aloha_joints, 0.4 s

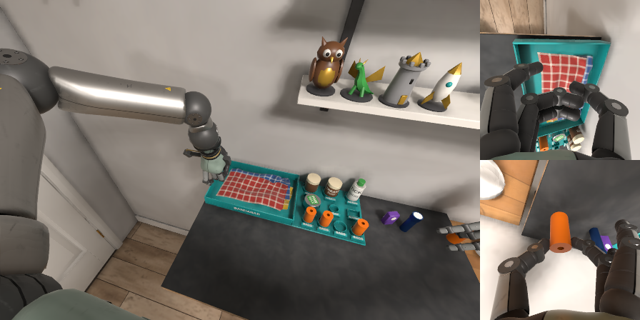R joints 91 70 -103 74 -55 17 -27, 611 -511 88, 36 26 -90, -58 82 1, 27, tips 0 -22 145, 23 82 143, 0 22 146, -23 82 144. L joints 110 44 -122 110 -61 -8 -28, 578 240 116, 31 0 -95, 95 -1 31, 0, tips 0 22 137, 23 -32 146, 0 20 110, -23 20 110. Torso joints 787. Base. Camera 134 24 648, 69 22 -69, 31 -95 0
[1.926, 0.775, -2.122, 1.913, -1.060, -0.143, -0.484, 0.00, 0.000, 0.022, 0.137, 0.023, -0.032, 0.146, 0.000, 0.020, 0.110, -0.023, 0.020, 0.110, 1.585, 1.227, -1.801, 1.291, -0.956, 0.294, -0.471, 0.21, 0.000, -0.022, 0.145, 0.023, 0.082, 0.143, 0.000, 0.022, 0.146, -0.023, 0.082, 0.144, 0.787, 0.000, 0.000, 0.000]

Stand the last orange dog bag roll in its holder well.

[1.925, 0.774, -2.122, 1.911, -1.059, -0.143, -0.485, 0.00, 0.000, 0.023, 0.137, 0.023, -0.033, 0.146, 0.000, 0.020, 0.110, -0.023, 0.020, 0.111, 1.601, 1.328, -1.756, 1.586, -0.998, 0.200, -0.407, 0.10, 0.000, -0.014, 0.143, 0.023, 0.079, 0.145, 0.000, 0.009, 0.142, -0.023, 0.080, 0.145, 0.787, 0.000, 0.000, 0.000]
